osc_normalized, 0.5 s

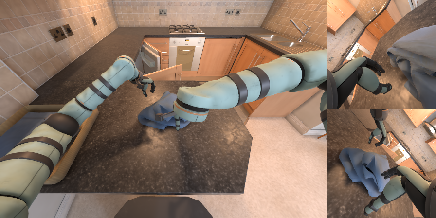R 424 -52 1019, 0 0 -100, 100 0 0, 81, tips 13 -10 103, 18 89 104, 3 90 105. L 616 79 994, 0 0 -100, -79 61 -1, 33, tips 13 -18 104, 18 -62 105, 4 -65 105. Base. Head 0 39. Camera 148 0 1365, 69 0 -73, 0 -100 0

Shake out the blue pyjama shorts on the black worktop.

[0.001, -0.002, 0.000, 0.000, 0.000, 0.000, -1.00, 0.000, 0.000, 0.000, 0.000, 0.000, 0.000, 0.000, 0.000, 0.000, -0.135, -0.086, -0.243, 0.003, -0.001, 0.296, 0.00, -0.004, 0.026, 0.000, 0.000, -0.015, 0.000, 0.000, -0.007, 0.000, 0.000, 0.000, 0.000, 0.000, 0.000]
